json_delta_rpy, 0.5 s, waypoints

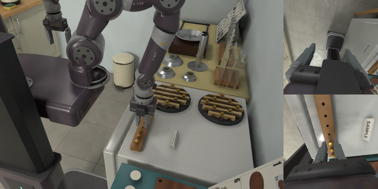R 120 -361 76, 1 0 -100, 1 -100 0, 24. L 386 147 232, 0 0 -100, 0 -100 0, 94. Base. Camera -475 -504 704, 76 19 -62, 27 -96 3

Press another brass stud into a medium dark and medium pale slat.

{"right": {"position": {"x": -10.7, "y": 1.2, "z": -10.0}, "rotation": {"roll": -0.2, "pitch": 0.3, "yaw": 0.0}}, "left": {"position": {"x": 0.1, "y": -0.2, "z": -0.7}}, "base": {"forward": -0.1, "left": -0.1, "turn_left": 0.0}}
